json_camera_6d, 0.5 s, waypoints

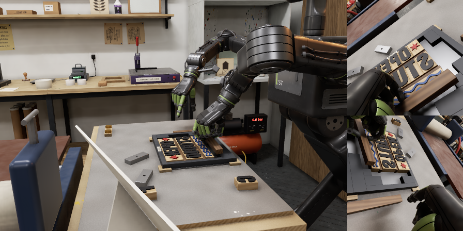R 51 -16 1209, 1 97 26, -57 22 -79, 71, tips 15 -12 123, 15 106 124, 7 43 74, -10 40 66, -21 39 59. L 117 83 985, 8 94 34, 98 -14 15, 8, tips 18 -31 107, 18 -62 108, 6 -45 62, -10 -42 56, -22 -42 51. Base. Camera 386, -2 -97 -26
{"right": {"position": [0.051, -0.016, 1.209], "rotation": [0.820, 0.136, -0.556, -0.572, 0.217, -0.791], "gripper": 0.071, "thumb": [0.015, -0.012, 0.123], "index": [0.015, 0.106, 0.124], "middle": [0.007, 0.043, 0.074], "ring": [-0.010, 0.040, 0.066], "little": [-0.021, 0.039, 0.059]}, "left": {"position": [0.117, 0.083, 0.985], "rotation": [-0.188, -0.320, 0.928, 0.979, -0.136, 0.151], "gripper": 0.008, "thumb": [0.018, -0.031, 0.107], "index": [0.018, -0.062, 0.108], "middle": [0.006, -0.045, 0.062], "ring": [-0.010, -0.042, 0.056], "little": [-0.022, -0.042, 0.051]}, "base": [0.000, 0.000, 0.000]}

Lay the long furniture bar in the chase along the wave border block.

{"right": {"position": [0.051, -0.016, 1.209], "rotation": [0.820, 0.136, -0.556, -0.573, 0.218, -0.790], "gripper": 0.072, "thumb": [0.016, -0.012, 0.123], "index": [0.015, 0.106, 0.124], "middle": [0.007, 0.043, 0.074], "ring": [-0.010, 0.040, 0.066], "little": [-0.021, 0.039, 0.059]}, "left": {"position": [0.110, 0.094, 0.982], "rotation": [-0.146, -0.328, 0.933, 0.989, -0.060, 0.133], "gripper": 0.000, "thumb": [0.018, -0.039, 0.102], "index": [0.019, -0.053, 0.104], "middle": [0.006, -0.045, 0.062], "ring": [-0.011, -0.042, 0.056], "little": [-0.022, -0.042, 0.051]}, "base": [0.000, 0.000, 0.000]}
